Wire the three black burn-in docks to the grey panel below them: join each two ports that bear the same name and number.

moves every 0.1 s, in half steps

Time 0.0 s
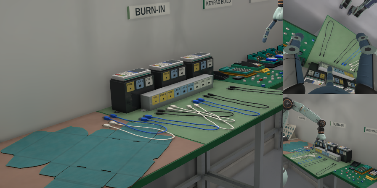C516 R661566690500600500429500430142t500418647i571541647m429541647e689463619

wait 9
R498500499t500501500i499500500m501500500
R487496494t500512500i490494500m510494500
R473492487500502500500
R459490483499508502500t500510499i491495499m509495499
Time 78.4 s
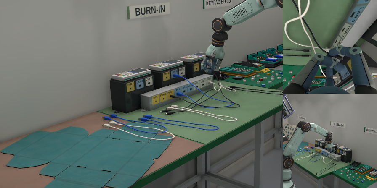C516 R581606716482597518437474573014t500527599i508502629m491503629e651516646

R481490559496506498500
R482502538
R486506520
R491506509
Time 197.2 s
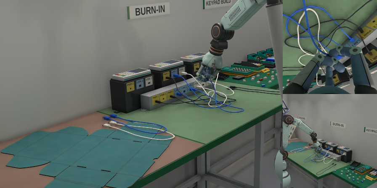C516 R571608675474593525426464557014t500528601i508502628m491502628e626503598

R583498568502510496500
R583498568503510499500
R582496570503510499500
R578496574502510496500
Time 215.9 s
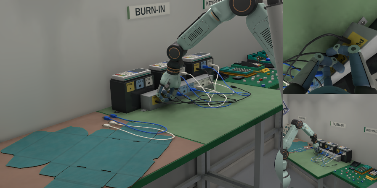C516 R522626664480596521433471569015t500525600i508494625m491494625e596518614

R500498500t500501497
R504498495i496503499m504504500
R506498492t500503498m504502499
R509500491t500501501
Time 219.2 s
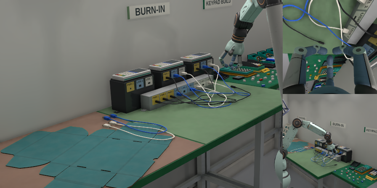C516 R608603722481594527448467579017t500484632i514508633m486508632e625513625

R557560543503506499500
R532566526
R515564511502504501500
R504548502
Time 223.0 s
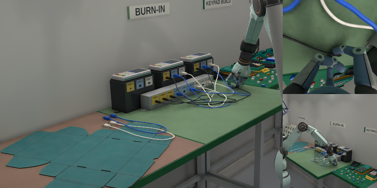C516 R616632725483594529450466580025t500528601i514508633m486508632e625521638

Rt500499498i495497501m505497501
Rt500499498i494497500
Rt500499498i492495494m508495494
Ri492495493m508495493
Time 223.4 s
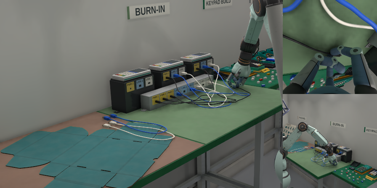C516 R616632725483594529450466580016t500527598i509504631m490504631e625521638

Ri492496493m508496493
Rt500500501i491498493m509498493
Ri490499493m510499493
Rt500501502i489501493
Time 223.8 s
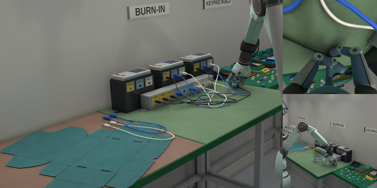C516 R616632725483594529450466580014t500527599i508502629m491503630e625521638

Rt500501502m507500496
Rt500501501i491501495
hold
hold
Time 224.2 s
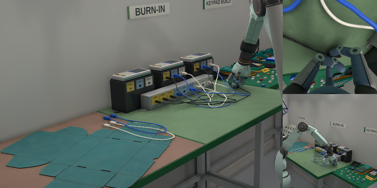C516 R616632725483594529450466580015t500528601i508503630m491503630e625521638

R500484500
R498464499
R492438494500498500500
R484418486
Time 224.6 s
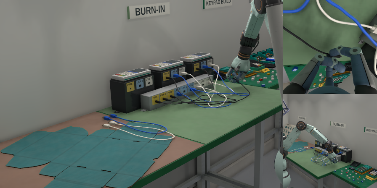C516 R615622724483594529450466579015t500528601i508503630m491503630e626518635

R466420464500498500500
R448436442499496502500
R435460427
R429480422500496500500
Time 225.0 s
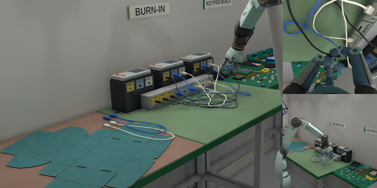C516 R603610711482594529448466578015t500528601i508503630m491503630e624511620

R428492419500496500500
R428496419499496502500
R427496417497496501500
R428496419498496499500
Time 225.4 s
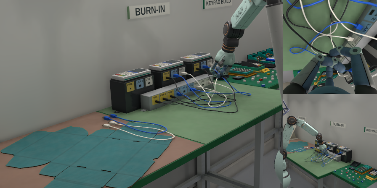C516 R587609693481594528446466577015t500528601i508503630m491503630e623506608

R426498418500494500500
R425498416
R427498417497496501500
R426496418497496501500
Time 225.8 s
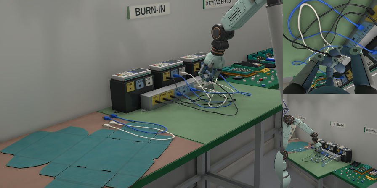C516 R571609675480594528443466575015t500528601i508503630m491503630e625504599

R426496418499496502500
R426498418499496502500
R427498417499496502500
R425498416499496502500
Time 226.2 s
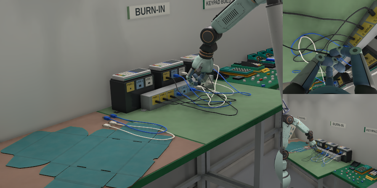C516 R555608658479594528442465573015t500528601i508503630m491503630e626503597

R425496416499496502500
R428498419497496501500
R423498419497496501500
R422498426499496502500
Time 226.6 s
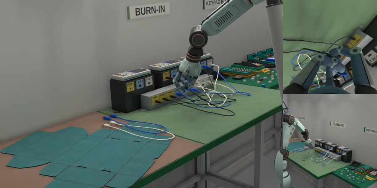C516 R539608640478594527440465572015t500528601i508503630m491503630e622504598

R411496436499496502500
R403494452499496502500
R398492478497496501500
R396492500497496501500
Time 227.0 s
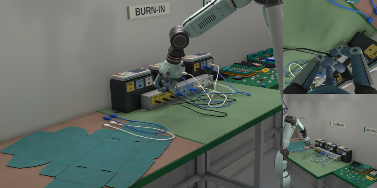C516 R517606632477594526438466570015t500528601i508503630m491503630e609508600

R398494518499494502500
R406496531
R420500533
R439506531501498503500
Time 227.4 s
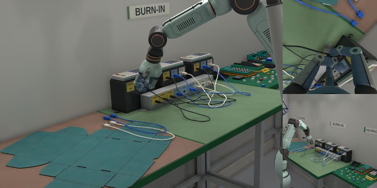C516 R498605638477594525436466569015t500528601i508503630m491503630e593516603

R459510525
R477510520
R490506511
hold
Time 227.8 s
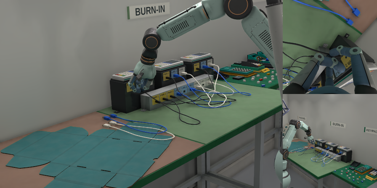C516 R494607641476594525436465569015t500528601i508503630m491503630e588521605

hold
hold
hold
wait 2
R490500511497498496500
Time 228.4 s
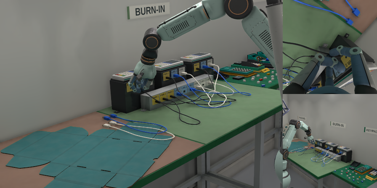C516 R494607642476594525436465568015t500528601i508503630m491503630e588520605

R483500523494496493500
R483500523
R487500514
R491500509
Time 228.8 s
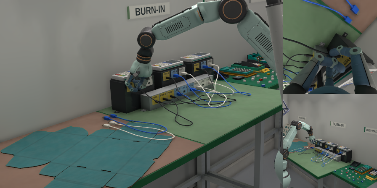C516 R490607646478595522434469568015t500528601i508503630m491503630e584524608

R491500509
R493500506
R496500505
hold
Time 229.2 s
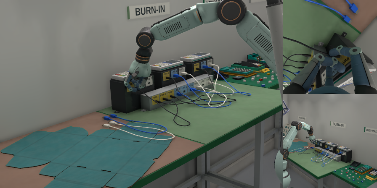C516 R489607647478595522434469568015t500528601i508502629m490503629e583526608

hold
hold
R496500505
R491500509
R489500510
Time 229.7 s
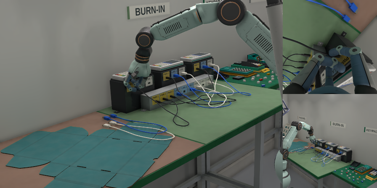C516 R489607647478595522434469568015t500528601i508501629m490501629e582526608

R488502512
R487502514
R487502514
R487500514
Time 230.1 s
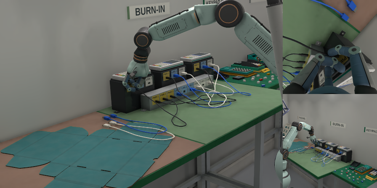C516 R487607649478595522434469568015t500528601i507498628m490498628e580528609

R484502515
R487502514500498500500
Rt500499498
Rt500499499
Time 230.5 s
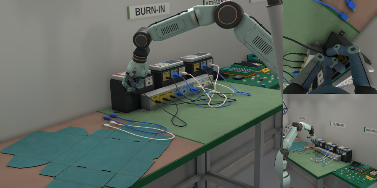C516 R487607649478595522433469568016t500528599i507495626m490495626e580529610

Ri495505499
R491500509
R493500506500500500500t500500501m505505500
R497500501t500501502
R501500498
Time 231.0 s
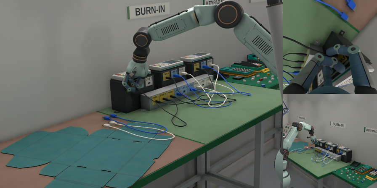C516 R487607649478595523433468568016t500528601i508495626m490495626e580528609

R504500495
R505500494t500499498
R506500492t500499498i494502497m505502498
R509498491t500499498i494500496
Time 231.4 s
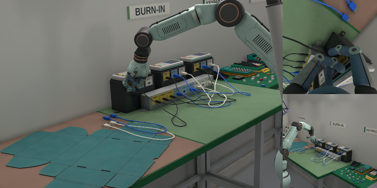C516 R488607648478595522433468568014t500528600i508500628m490500628e581527609

R509498491
Rm506499497
R504500495t500500501i494499496m506499497
hold
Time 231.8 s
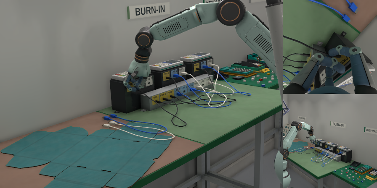C516 R489607647478595522433469568014t500527599i508501629m491502629e582526608

hold
R504486495t500490514i503505504m499504503
R506472487t500464531i508508505m495507504
R506460463502500501500t500460529i508509504m494507503
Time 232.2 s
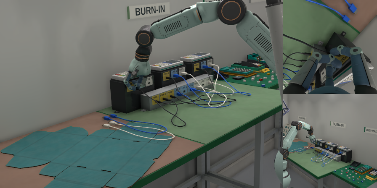C516 R489604646478595522433469568010t500515616i510505632m489506632e583525608

R504460440504500500500t500470517i505504501m496504501
R498478415505500498500t500486505i501500499m499500499
R490500400505498498500
R480516398506498501500
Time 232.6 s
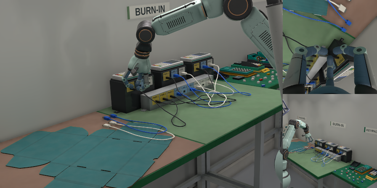C516 R489599629478594526433467566017t500485632i515509633m486509633e585521601

R469522406506500501500i499499500
R445522443507500499500
R421518489505498498500
R411518529504498500500
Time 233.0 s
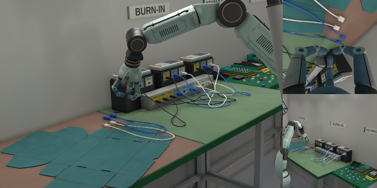C516 R478603617479593530432464564016t500484632i514508633m486508632e575529595

R417518554506498501500
R432534559508498502500
R446552548
R468560529505500503500
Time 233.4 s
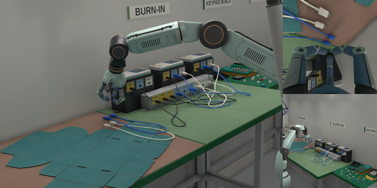C516 R462611628479592534432461562016t500484632i514508633m486508632e561547597

R487556514
R496542503
R499528502
R500514500
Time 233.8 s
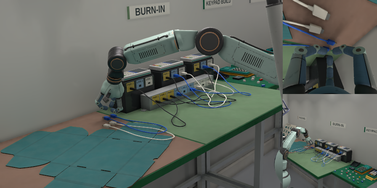C516 R461620630478591535432460561016t500484632i514508633m486508632e559551598

hold
R500500500
hold
Rt500506503
Rt500505504
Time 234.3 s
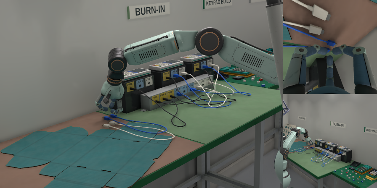C516 R461621630478591535432460561015t500485633i514508633m486508632e559551598

Rt500511496
Rt500514492
Rt500513492
Rt500513491
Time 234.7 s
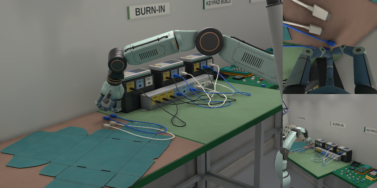C516 R461621630478591535432460561006t500501628i514508633m486508632e559551598

Rt500512490
Rt500511490
Rt500511489
Rt500510488
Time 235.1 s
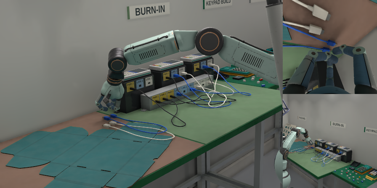C516 R461621630478591535432460561016t500515616i514508633m486508632e559551598

Rt500509488
Rt500508489
Rt500506492
R500502500
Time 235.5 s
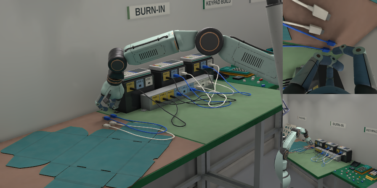C516 R461621630478591535432460561023t500526602i514508633m486508632e559551598

R502508496
R503518495
R502524492t500501501
R502526490
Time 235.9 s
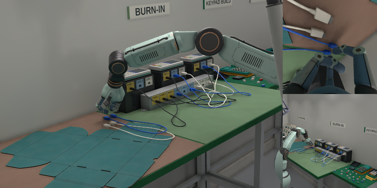C516 R461624629478591535432460561024t500528600i514508633m486508632e559551598

R502524492
R502524496t500499498
R500522500
R499518502t500499498
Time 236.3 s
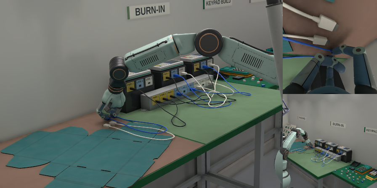C516 R461629628478591535432460561024t500527599i514508633m486508632e559552597

R499514502
R498510504
R498506504t500500501
R498504504
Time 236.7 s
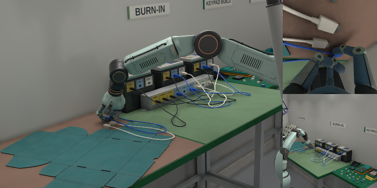C516 R461632628478591535432460561024t500527599i514508633m486508632e558553598

Rt500501502
Rt500501502
hold
Rt500499498
Rt500499498
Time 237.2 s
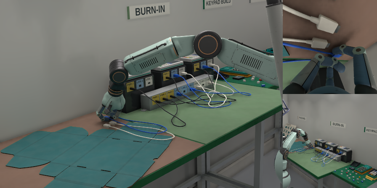C516 R461632628478591535432460561024t500528600i514508632m486508632e558554598

R500500500499500502500t500499498
R498498499496500503500
R500498500496500503500
hold
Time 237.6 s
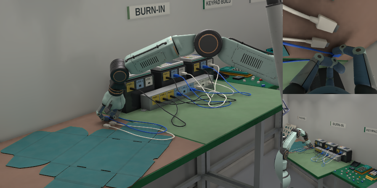C516 R461631628476591534433460562024t500527598i514508633m486508632e558553598

Rt500501501
Rt500501502
Rt500501502i495497501m505497501
Ri494497499
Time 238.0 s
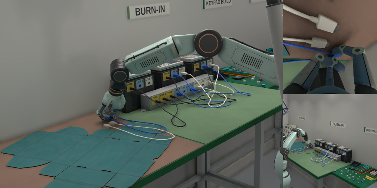C516 R461631628476591534433460562021t500528601i512507633m488507633e559552598

Rt500499498i492495494m508495494
Rt500499498i492495493m508495493
Rt500499498i492496493m508496493
Ri491498493m509497493
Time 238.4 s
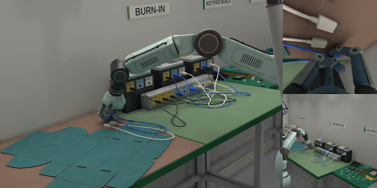C516 R461631628476591534433460562014t500527598i508502629m491503630e559552598

Ri490499493m509499493
Rt500500501
hold
Rt500501502i491500494
hold
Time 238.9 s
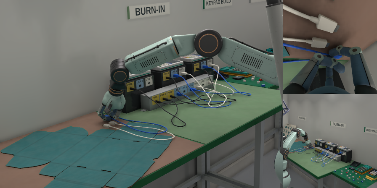C516 R461631628476591534433460562014t500527599i508502629m491503629e559552598

hold
R500484500
R500464500
R504438495500502500500
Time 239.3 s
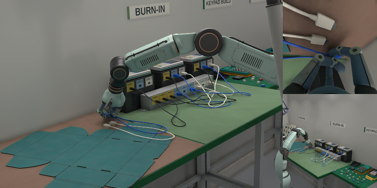C516 R461628628476591534433460562014t500528600i508502628m491503629e559551598

R515420487
R537422469499502497500
R560438453
R578462442499502497500
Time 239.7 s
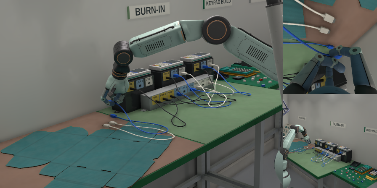C516 R468613622477591534433460563014t500528600i508502628m491503629e567538596

R590482441500504496500
R597494455
R604494472497502496500
R607492498497502496500
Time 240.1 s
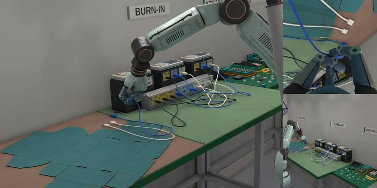C516 R489610613479592534434461564014t500528600i508502628m491503629e582522594

R605490521498502495500
R597490544498504495500
R587488563
R556486582500502496500
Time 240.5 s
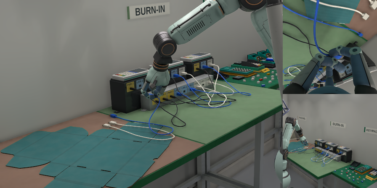C516 R510608621481592533434463566014t500528600i508502628m491503629e599512597

R526484599500502496500
R494488601500504496500
R475492594
R467500579499502497500
